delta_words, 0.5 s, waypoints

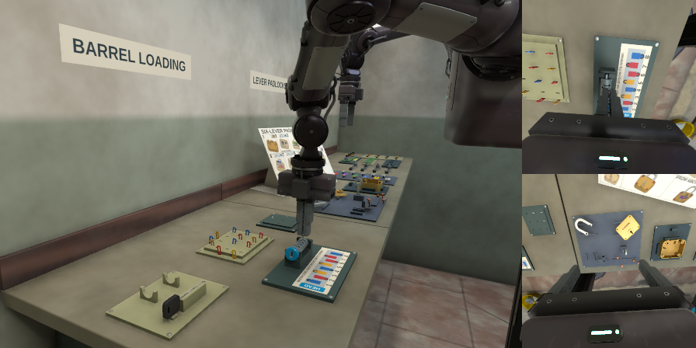R 294 38 1158, 0 100 0, 43 0 90, 110. L 98 247 677, 0 100 0, 90 0 -44, 2. Base. Camera 325, 0 19 98, 100 -3 0

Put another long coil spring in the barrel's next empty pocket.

R right 0 L right 1 down 4 away 1 tipaway 0 close 2 B500500500
